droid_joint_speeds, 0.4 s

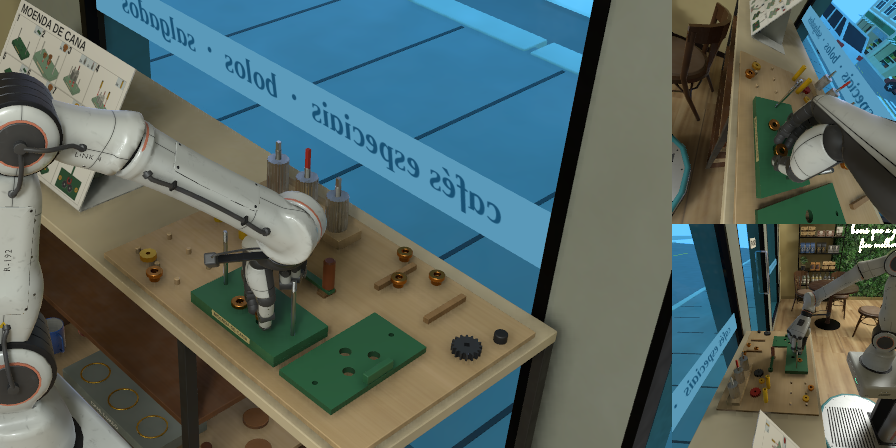R joints 23 2 125 28 65 -128, 486 -34 69, 1 -1 -100, 52 86 0, 20, tips 21 46 176, 34 86 178, 8 88 178, -14 58 86, -30 57 77. Torso joints 506. Base. Camera -379 -1063 1176, 58 58 -57, 73 -68 5

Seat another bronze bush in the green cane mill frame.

[-0.13, -0.32, 0.34, 0.38, -0.60, 0.24, 0.96, 0.000, 0.006, -0.001, 0.000, 0.000, 0.000, -0.001, -0.005, -0.003, 0.000, 0.002, -0.009, -0.001, 0.003, -0.008, 0.000, 0.000, 0.000, 0.000]
